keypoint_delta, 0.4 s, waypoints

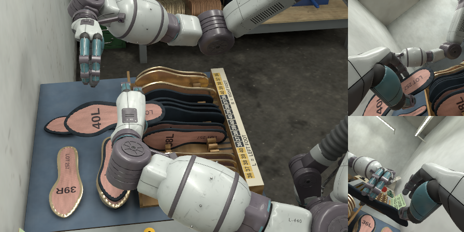R -199 751 1007, 4 71 -71, 9 -70 -70, 36, tips 21 30 153, 30 86 155, 6 86 155. L -97 820 955, -9 68 72, 7 73 -68, 53, tips 23 -19 153, 30 -92 154, 6 -92 155. Base. Camera 993, 0 66 75, 100 -1 0

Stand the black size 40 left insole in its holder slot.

R494537477514490490507510511t500507500i500491500m500492500 L500500500499490510501511491t501477496i500514497m500509498 B500500500
